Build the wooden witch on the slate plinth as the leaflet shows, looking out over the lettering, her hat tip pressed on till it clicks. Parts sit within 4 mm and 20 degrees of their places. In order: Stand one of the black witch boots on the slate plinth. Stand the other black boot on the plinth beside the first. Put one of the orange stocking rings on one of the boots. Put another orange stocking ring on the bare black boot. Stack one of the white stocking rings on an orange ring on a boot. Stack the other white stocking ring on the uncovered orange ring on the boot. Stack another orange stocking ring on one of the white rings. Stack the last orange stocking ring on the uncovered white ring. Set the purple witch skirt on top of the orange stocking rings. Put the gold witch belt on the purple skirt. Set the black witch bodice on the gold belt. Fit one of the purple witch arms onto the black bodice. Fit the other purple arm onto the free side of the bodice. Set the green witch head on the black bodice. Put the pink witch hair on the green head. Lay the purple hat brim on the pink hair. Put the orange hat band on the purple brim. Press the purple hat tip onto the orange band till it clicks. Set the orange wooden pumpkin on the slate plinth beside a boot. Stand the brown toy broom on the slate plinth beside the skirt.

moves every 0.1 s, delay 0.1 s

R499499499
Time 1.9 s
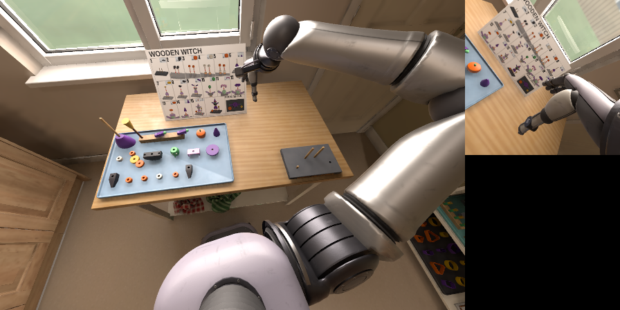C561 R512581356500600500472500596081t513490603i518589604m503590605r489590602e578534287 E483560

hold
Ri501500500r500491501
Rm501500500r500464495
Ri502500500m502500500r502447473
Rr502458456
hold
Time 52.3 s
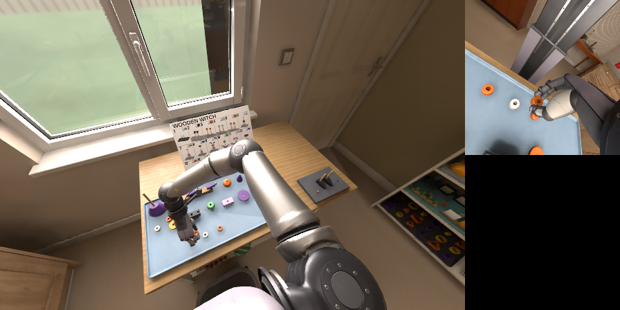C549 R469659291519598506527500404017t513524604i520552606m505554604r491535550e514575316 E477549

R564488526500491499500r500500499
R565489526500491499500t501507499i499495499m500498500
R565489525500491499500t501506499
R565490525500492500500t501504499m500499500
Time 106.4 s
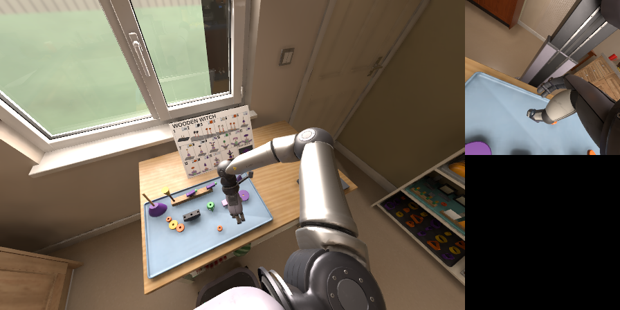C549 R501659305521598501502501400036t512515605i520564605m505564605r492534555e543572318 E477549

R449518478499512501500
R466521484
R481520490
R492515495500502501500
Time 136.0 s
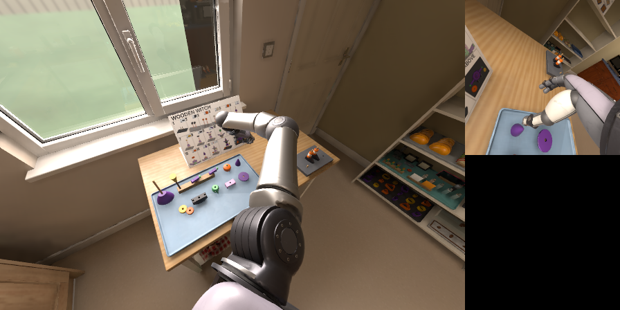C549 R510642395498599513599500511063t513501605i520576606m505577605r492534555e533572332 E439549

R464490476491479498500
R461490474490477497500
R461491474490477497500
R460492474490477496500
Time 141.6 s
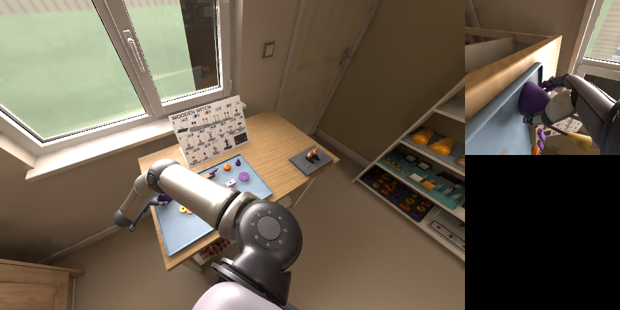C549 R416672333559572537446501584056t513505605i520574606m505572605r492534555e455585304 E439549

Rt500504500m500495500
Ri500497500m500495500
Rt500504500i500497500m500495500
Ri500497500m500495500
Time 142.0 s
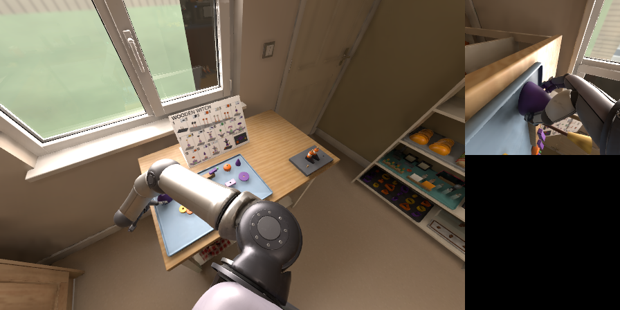C549 R416672333559572537446501584047t513508605i520570606m505567606r492534555e455585304 E439549

Rt500499500i500497500m500500499
Ri500496500
Ri500499500
Rt500507500i499498500m500496500
Rt501515499i499495499m500493499r500500498
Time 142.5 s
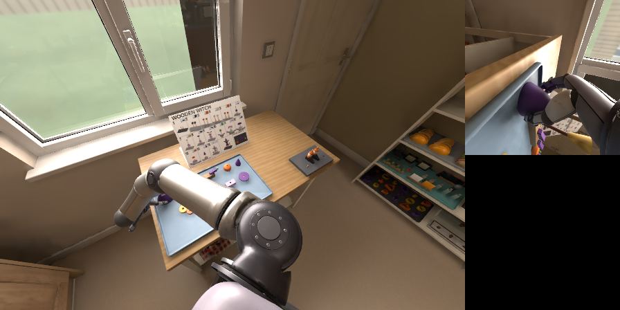C549 R416672333559572537447501584046t513508605i520568606m505566605r492534555e455585304 E439549

Rt501519498i499492499m500491499
R500493499r500500498
R500481499t501518497i499491499m500490498r500500498
R505472491r500500498
R515469476r500500498
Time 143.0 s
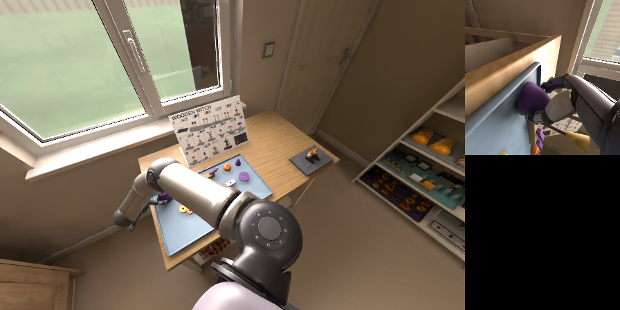C549 R416669333559572537446501584044t513510605i520567606m505565605r492534552e456581305 E439549

R527475461e506472511
R538483453r500500498
R548488463
R558489483
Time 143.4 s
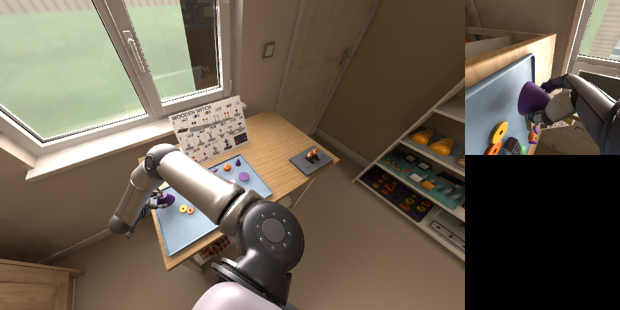C549 R425662321559572537446500584044t513510605i520567606m505565605r492534550e458573309 E439549

R564488504r500501498
R566487518500501500500
R566487525
R566488528
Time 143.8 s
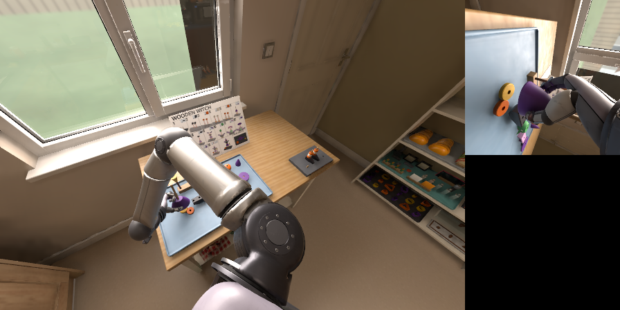C549 R445659322558572537446500584044t513510605i520567606m505565605r492535548e468565319 E439549

R564488530i500491499r500501499e548481528
R563489532500501499500e554482527
R561489535
R559489538
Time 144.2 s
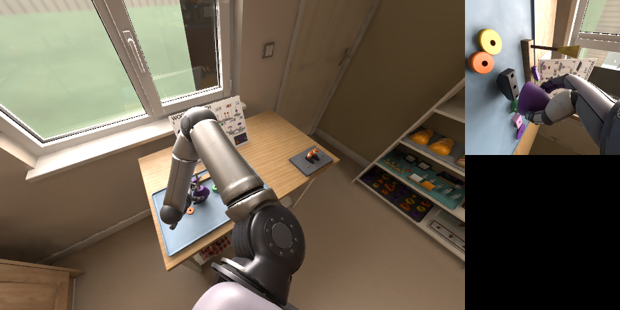C549 R467654333559572537447500585044t513510605i521567606m506565605r492536547e485558328 E439549

R557490540
R557490540
R559491538
R560492536500501500500
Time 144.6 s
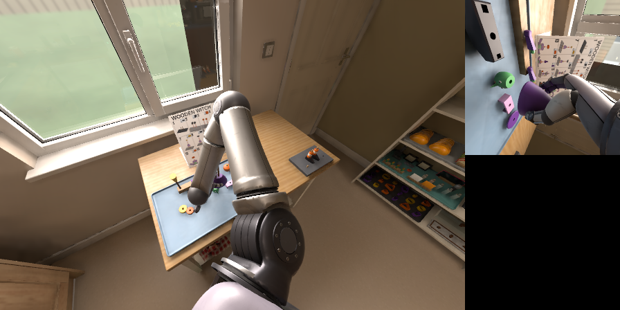C549 R486651347559572537447500585044t513510605i521567606m506565605r492536547e505551331 E439549

R562492533
R564492529
R567492524
R569492520
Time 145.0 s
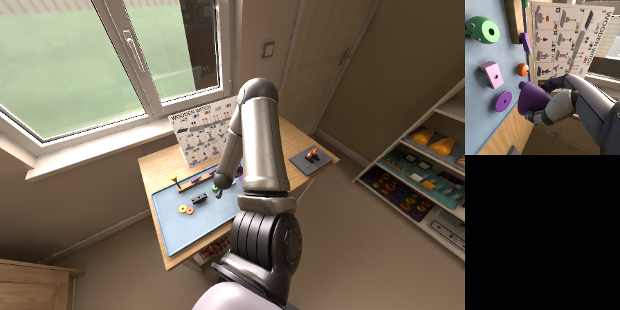C549 R507649358559573536447500585044t513510605i521567606m506565605r492536547e515543328 E439549

R571491516e507486492
R571491514e507490494
R571491514e504495497
R570491515e505500499
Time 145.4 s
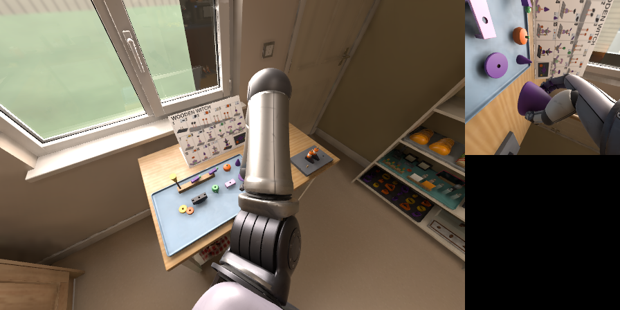C549 R530647364559572536448500585044t513510605i521567606m506565605r492536547e517539325 E439549

R570491517
R569492519501501499500e511509504
R568492522e512514506
R566493524m499489497
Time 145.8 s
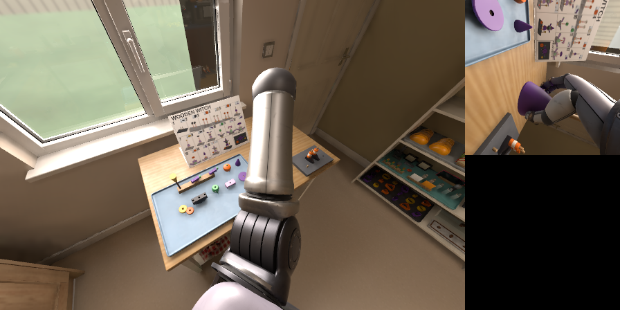C549 R554644370559572536448500586044t513510605i521567606m506565605r492536547e521541326 E439549

R565493526
R565493527e520524507
R565493527e521527507
R565494528
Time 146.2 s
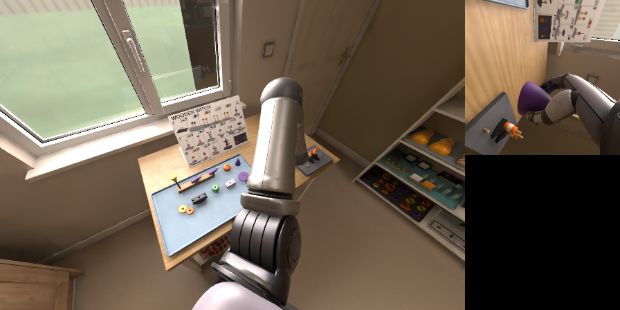C549 R576642379559572536448500586043t513510605i521567606m505564605r492536547e527548328 E439549

R564495528500501500500
R564496528
R560498525
R553501522
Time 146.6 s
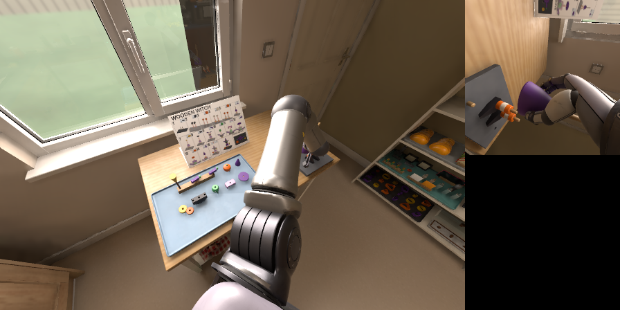C549 R598641389559572535449500586043t513510605i521567606m505564605r492536547e537561329 E439549

R539507517
R523512510
R510513505
hold
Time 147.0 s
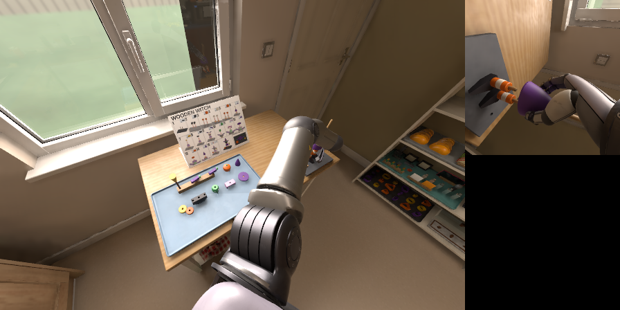C549 R611644394559572535449500586043t513510605i521567606m505564605r492536547e545572327 E439549

hold
hold
hold
hold
hold
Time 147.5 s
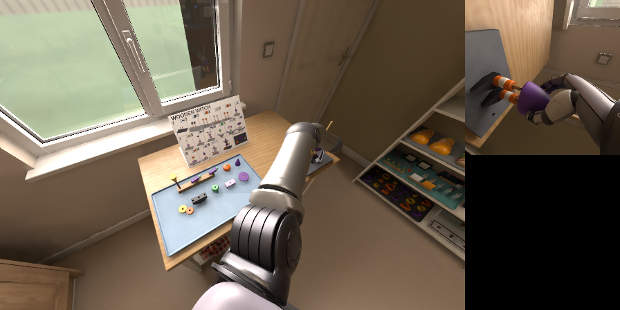C549 R612646395560572536449500586043t513510605i521567606m505564605r492536547e545573327 E439549

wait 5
R497499499
hold
hold
R498498500
hold
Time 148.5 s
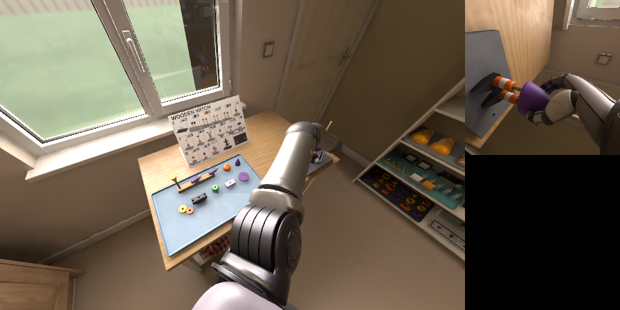C549 R611646395560572535449500586043t513510605i521567606m505564605r492536547e545573327 E439549

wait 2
R499500500502499498500
R499503501503498497500
R499506501503498497500
R499507501
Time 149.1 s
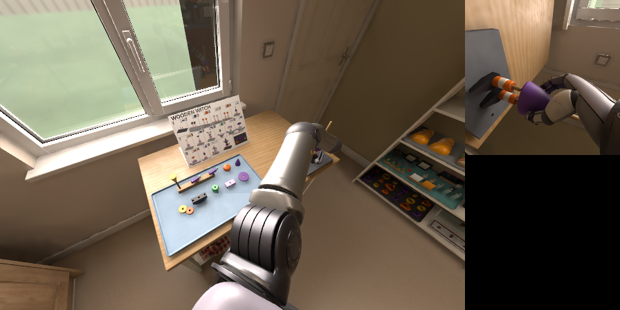C549 R611646395561570538448499585043t513510605i521567606m505564605r492536547e546574326 E439549

R499508500
R499508500501500500500
R499508499
R499509499
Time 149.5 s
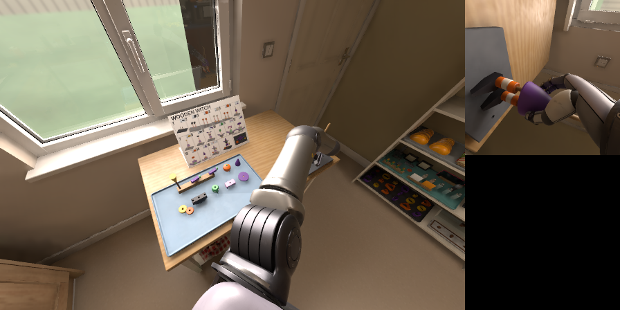C549 R611649396561569539447498585043t513510605i521567606m505564605r492536547e547577326 E439549

R498509499
R498508499
hold
hold
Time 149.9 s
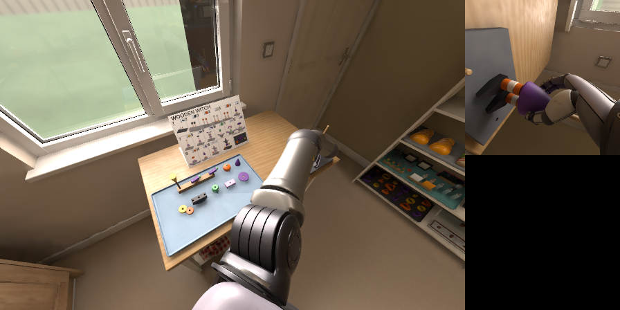C549 R611653396561569539447498585043t513510605i521567606m505564605r492536547e548579325 E439549

hold
hold
R499499499t500509499i499496499m500495498
Rt499500500i500499500m500499500
Rt500499500i500502500m500502500
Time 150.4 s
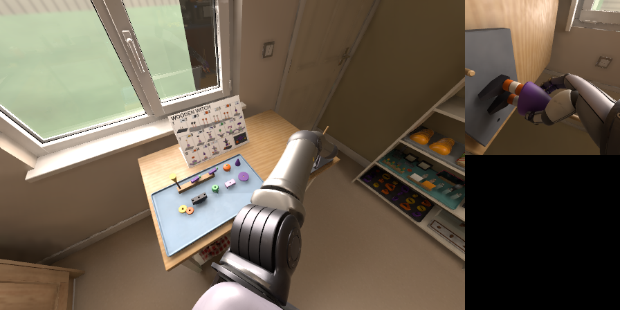C549 R611653396561569539447498585044t513509604i520567605m505564605r492536547e548579325 E439549

Rt500498500i500503500m500503500
Rt500497500i500504500m500504500
Rt500493500i500507500m500509500r500499502
Rt500496500r500499504
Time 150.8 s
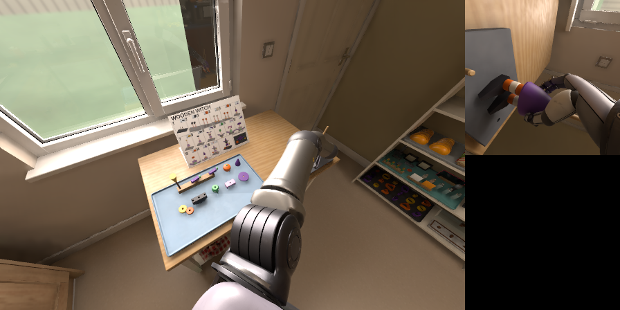C549 R611653396561569539447498585051t513506605i521571606m505568605r492536547e548579325 E439549

Rr500499504
Rr500499505
Rr500499504
Ri499500500r500499503
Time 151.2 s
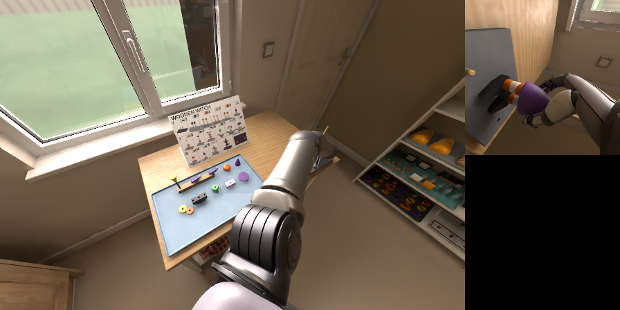C549 R611653396561569539447498585060t512503605i521575606m505575605r492534553e548579325 E439549

R498498499r500500502
hold
hold
R497497499
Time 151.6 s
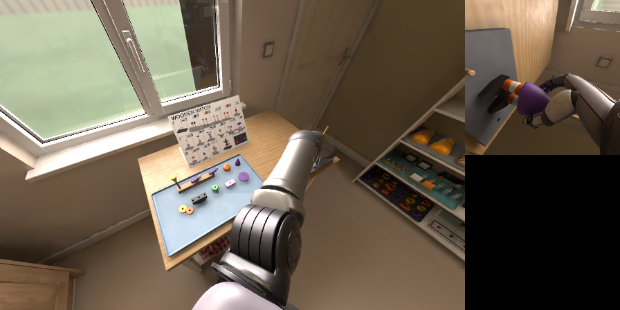C549 R611653396561569539447498585060t512503604i520575605m505575605r492534555e548579325 E439549

R496496498
R491491495
R485484490
R477477485500501500500
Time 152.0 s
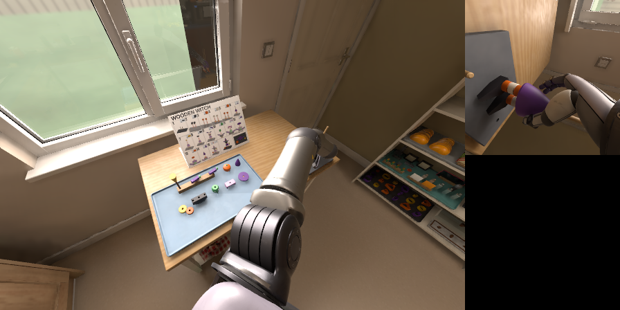C549 R609651394561569539447498585060t512503604i520575605m505575605r492534555e546575326 E439549

R468475481499502502500
R457478478497506505500
R446485476495510508500
R438492474494513511500
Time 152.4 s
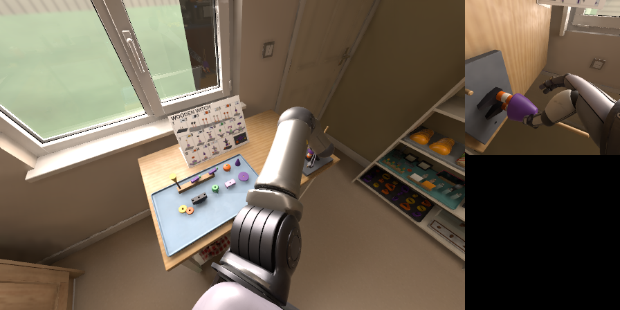C549 R597644388560572534453498588060t512502604i520575605m505575605r492534555e536559329 E439549

R435497472494514512500
R434499472494515513500
R434500472494515514500
R434501472495515514500
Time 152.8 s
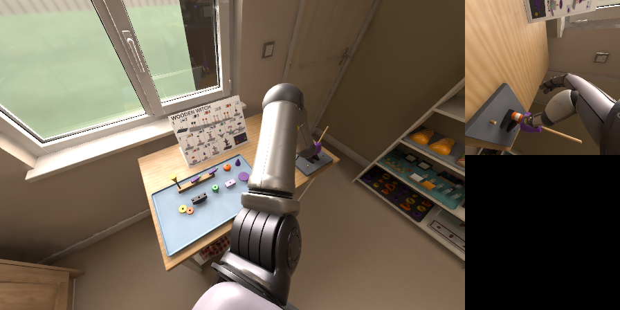C549 R575643378553582520468498595060t512502604i520575605m505575605r492534555e524546328 E439549

R434502472496515514500
R435502472496515514500
R435503473497515515500
R435503474498515515500
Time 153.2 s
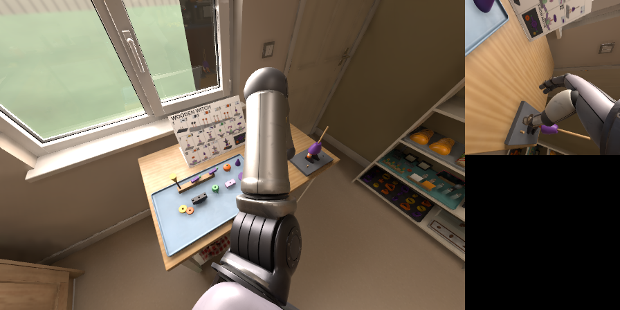C549 R553645369541591508486498599060t512502604i520575605m505575605r492534555e513538325 E439549

R434503475498515515500
R434503477499515515500
R433504479499516515500
R433505481500516514500
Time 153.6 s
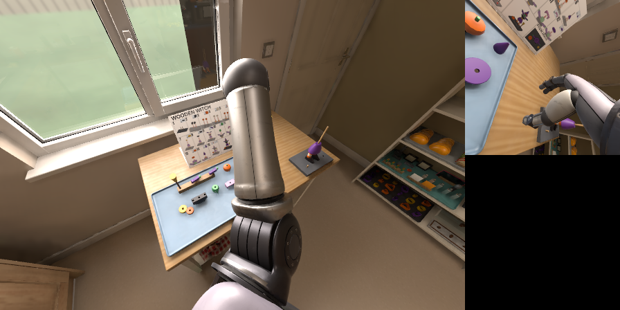C549 R530646361526597501504498600060t512502604i520575605m505575605r492534555e501534321 E439549

R432505483501515514500
R432505483502514514500
R432505482502514514500
R433505479503514513500
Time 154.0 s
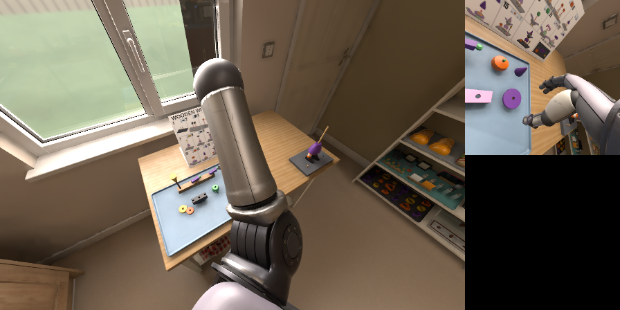C549 R507648356510600500522498598060t512502604i520575605m505575605r492534555e489533316 E439549

R434506477503514513500
R436506473504514513500e465504480
R437506469504514513500e467505479
R439506465505514512500e467506477
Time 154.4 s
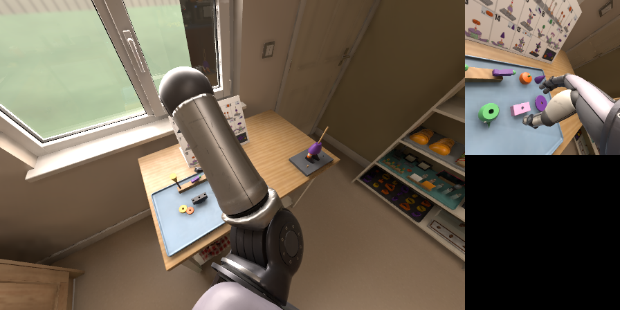C549 R485650348495600504538499593060t512502604i520575605m505575605r492534555e476535309 E439549

R441507461505514512500e468508475
R443508458506514512500e469510474
R445509456507514513500e470512474
R445509456507515512500
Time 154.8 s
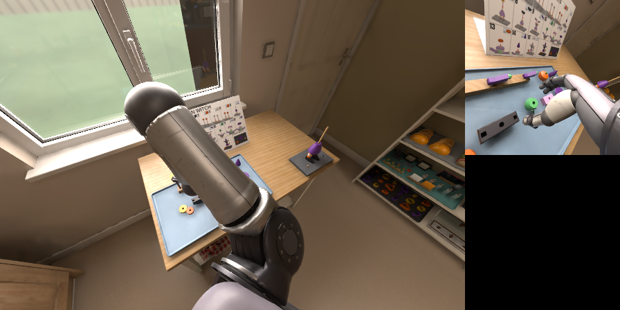C549 R465653335483598512553499585060t512502604i520575605m505575605r492534555e465538301 E439549

R445510458508515512500
R447513462507514511500
R454517468507512510500
R465519477505509507500
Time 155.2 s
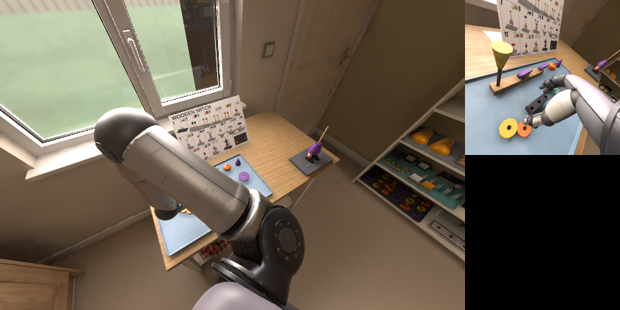C549 R447657323473593525566499575060t512502604i520575605m505575605r492534555e456545293 E439549

R479520486503506504500
R490516493
R497510497
R500504499500500501500
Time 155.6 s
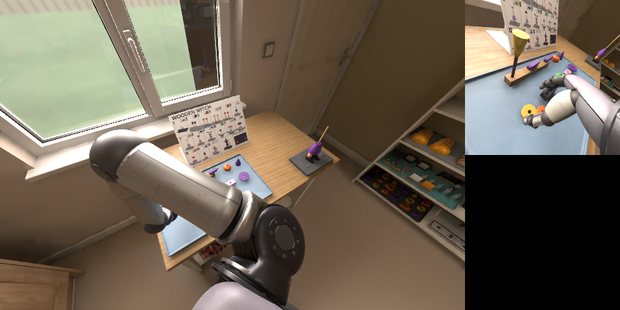C549 R441663320472592529570499571060t512502604i520575605m505575605r492534555e452552291 E439549

hold
hold
hold
hold
hold
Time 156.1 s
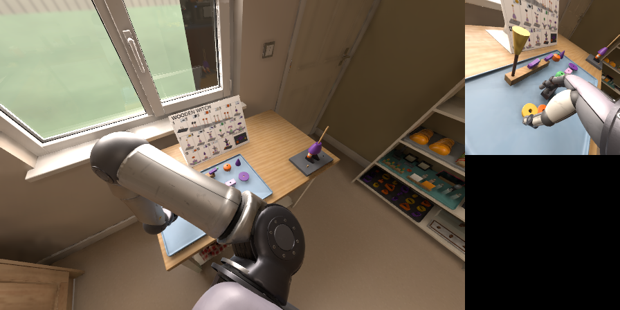C549 R441663320471591528570500571060t512502604i520575605m505575605r492534555e452552291 E439549

R500499499
hold
R501499499
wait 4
Rt500499500i499502500m500496499
Rt500495500i497507500m499482492
Rt500490499i495511499m499465475
Rt500489499i494511498m500468463
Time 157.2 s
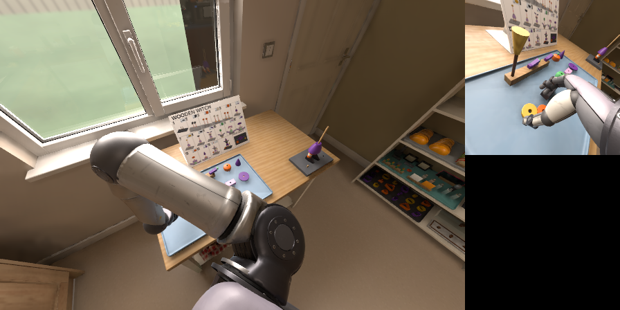C549 R441663320471591528570500571060t512499605i518581606m504562600r492534555e452552291 E439549

Rt500492499
Rm500495483
Rm501498494
Rm501500496
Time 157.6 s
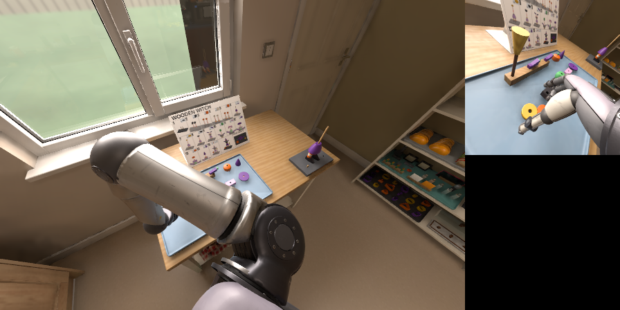C549 R441663320471591528570500571061t512490603i513589604m504536565r492534555e452552291 E439549

R500500499t500504501i500496501
R500504499t500511501i500488502
R500508499t500512501i500486501
R501511499t500512500i500488500
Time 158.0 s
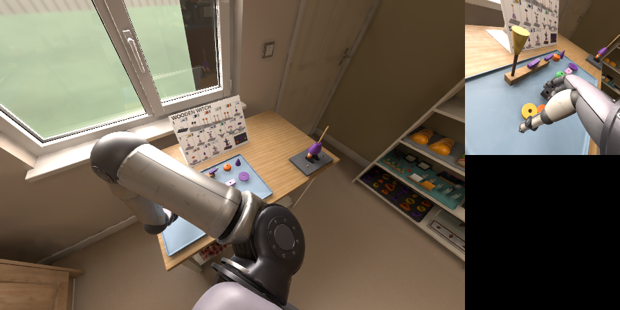C549 R441664320471591528570500571049t513497605i513581605m505537562r492534555e451553291 E439549

R501512499t500503500i500497500
R501513498t500510500i500491500m500500498r500500498
R500513499t500503500i500496500m499500500r500499500
R500513498t501509500i501491500m500500499r500500499
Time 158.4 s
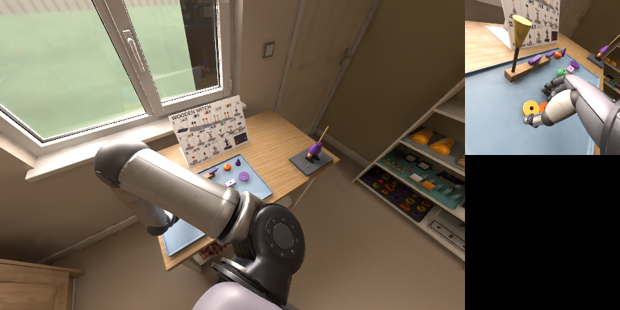C549 R441668320471591529570500571034t512507605i513570605m505537561r492534554e450557291 E439549

R500512499t500499500i500503500m500500501r500500501
R500512499
R501512499
R501512499
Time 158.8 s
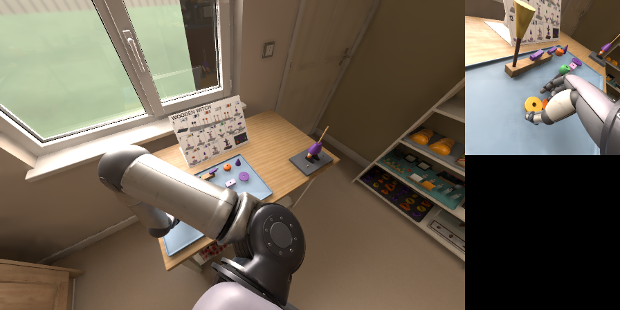C549 R441673320471591528570500571033t513508605i513571605m505537562r492534555e449561292 E439549

R500511499
R500508499
hold
hold
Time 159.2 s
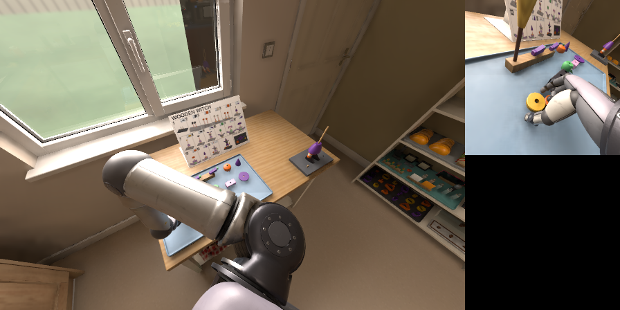C549 R441676320471591529570500571034t513508605i513572605m505537562r492534555e448564292 E439549

hold
Rt499504500i500496500
Rt500507500i500492500
Rt500506500i501494500
Rt500512499i501489499m500500497r500500498
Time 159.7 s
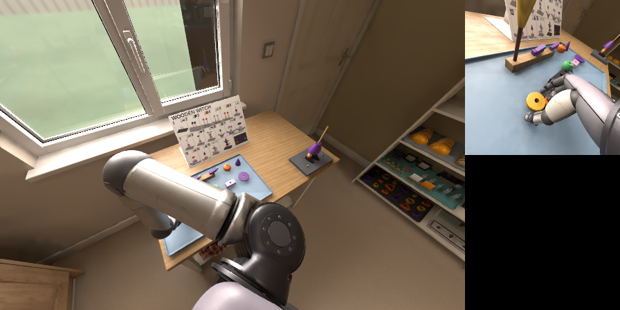C549 R441676320471591528570500572032t513509605i513568605m505537562r492534555e448564292 E439549

R500500500t500516498i501486498
R501489500t500517498i500487498r500500497
R501476501t500516497i501490498m500500497
R500463500t501512498i501490498r500500498
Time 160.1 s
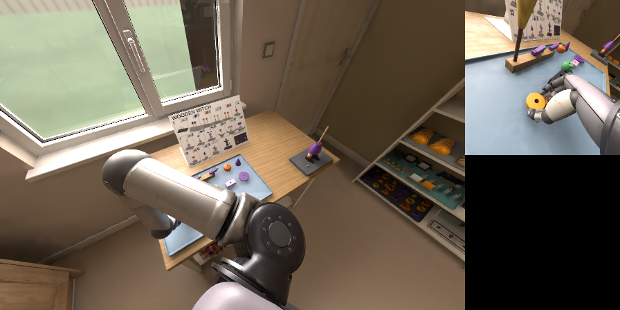C549 R442673320471591528570500572020t513516604i513561605m505537559r492534552e449561291 E439549

R501457499t501506499i501494499m500500497r500500498
R500461498t500504500i500495500m500500497r500500498
R501470499r500500498
R500482499i500495499r500501498e505484496
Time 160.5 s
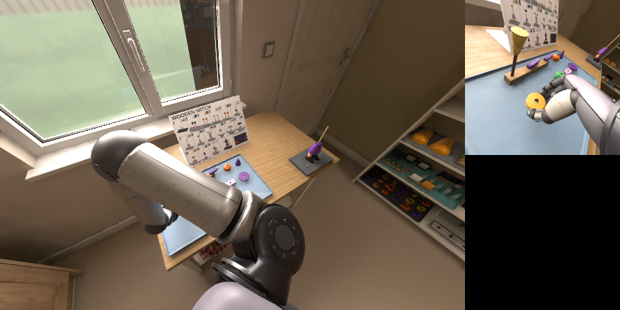C549 R441660320471591528570500572021t513515605i513561605m505537555r492534550e453549292 E439549

Rt500507499i500493499
Ri500494499
Ri501495499
Rt500506499m500500501r500500501
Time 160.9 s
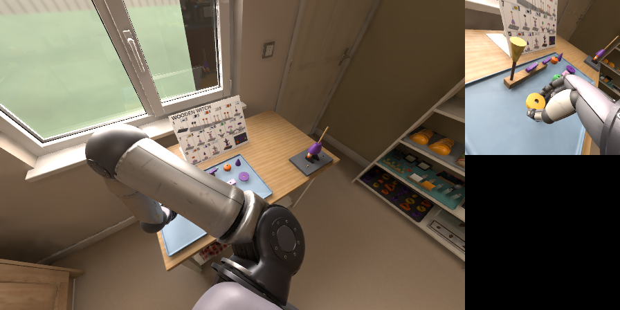C549 R441658320471591529570500571021t513516605i512561605m505537555r492535549e453547291 E439549

hold
B500499497
Rt501506499i501494499 B500497490
Rt501507499 B500493479
